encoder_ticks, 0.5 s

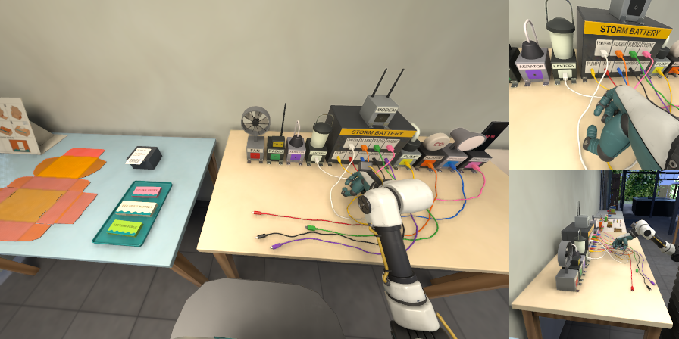R joints 8 28 126 22 -82 55, 483 -286 86, 23 41 -88, 87 -49 1, 9, tips 18 30 106, 18 64 107, 6 44 74, -10 40 66, -21 39 60. Torso joints 333. Base. Camera 94 2 582, 67 6 -74, 8 -100 -1
2134,2362,3482,2302,1112,2675,9,18,30,106,18,64,107,6,44,74,-10,40,66,-21,39,60,333,0,0,2048

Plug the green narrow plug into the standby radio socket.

1968,2536,3539,2530,1305,2568,9,18,30,106,18,63,107,6,44,74,-10,40,66,-21,39,60,333,0,0,2048
